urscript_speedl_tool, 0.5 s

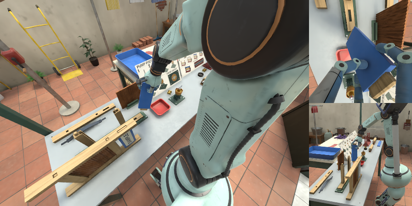R -37 447 443, -28 95 11, -11 -15 98, 54, tips 0 8 137, 45 18 146, -45 18 146. Base. Head -41 52. Camera 1520, 0 79 62, 100 0 0

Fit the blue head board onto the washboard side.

speedl(in_tool([0.137, -0.112, 0.063, -0.07, -0.22, -0.91]), a=5)
rq_move(186)
set_thumb([0.000, 0.000, 0.000])
set_index([0.000, 0.000, 0.000])
set_middle([0.000, 0.000, 0.000])
set_base([0.000, 0.000, 0.000])
set_head([0.00, 0.00])
